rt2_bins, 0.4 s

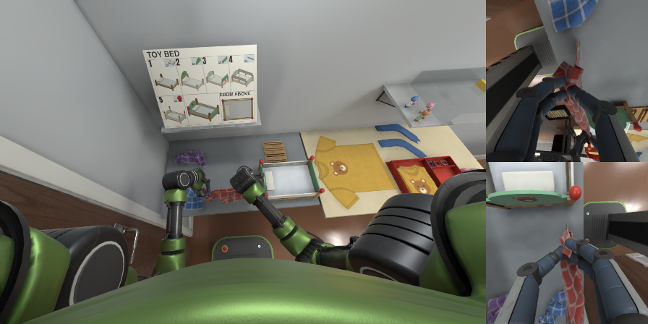R 392 -45 186, -6 -14 -99, -100 -6 7, 0, tips 0 -8 147, 12 5 148, -12 5 147. L 381 154 186, -16 -22 -96, 94 -33 -9, 0, tips 0 8 147, 12 -9 148, -12 -5 148. Base. Camera 97 -3 1004, 47 -3 -88, -6 -100 0

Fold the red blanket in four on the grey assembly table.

0 99 128 119 128 128 120 255 128 128 128 128 128 128 128 128 128 100 127 118 128 125 118 255 128 128 128 128 128 128 128 128 128 128 128 128
